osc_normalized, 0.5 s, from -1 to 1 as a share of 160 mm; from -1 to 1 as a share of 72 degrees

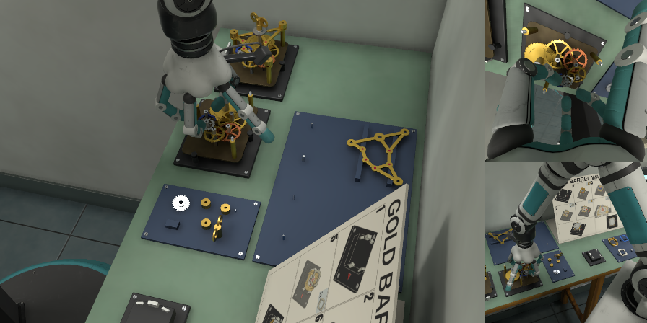R 504 2 69, 0 0 -100, -91 -41 0, 33, tips 0 -24 132, 113 -37 129, 15 20 132, -14 20 133, -113 -37 129. Base. Camera 421 -609 711, 14 61 -78, 95 -30 -6

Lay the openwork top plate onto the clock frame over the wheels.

[0.000, 0.000, 0.183, 0.000, 0.000, 0.000, 0.59, 0.000, 0.000, 0.000, 0.000, 0.000, 0.000, 0.000, 0.000, 0.000, 0.000, 0.000, 0.000, 0.000, 0.000, 0.000, 0.000, 0.000, 0.000]
